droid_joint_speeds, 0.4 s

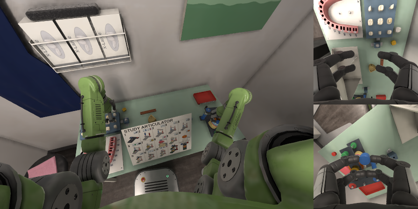R joints 38 -19 68 61 54 -140 -51, 390 -444 984, 0 0 -100, 39 92 0, 18, tips 19 -19 130, 18 15 131, -18 7 127, -18 -6 127. L joints 3 -28 93 49 118 150 -63, 463 218 1066, 0 0 -100, 100 4 0, 49, tips 18 32 130, 18 -32 131, -18 -32 130, -18 32 131. Torso joints 830. Base. Head -7 56. Camera 102 -12 1665, 56 -7 -83, -12 -99 0

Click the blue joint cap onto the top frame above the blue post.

[0.02, -0.04, 0.02, 0.03, 0.01, -0.01, -0.01, 0.98, 0.000, 0.000, 0.000, 0.000, 0.000, 0.000, 0.000, 0.000, 0.000, 0.000, 0.000, 0.000, 0.00, -0.06, 0.04, 0.04, -0.01, 0.01, -0.01, 0.62, 0.000, 0.000, 0.000, 0.000, 0.000, 0.000, 0.000, 0.000, 0.000, 0.000, 0.000, 0.000, 0.000, 0.196, -0.053, 0.290, 0.00, 0.00]
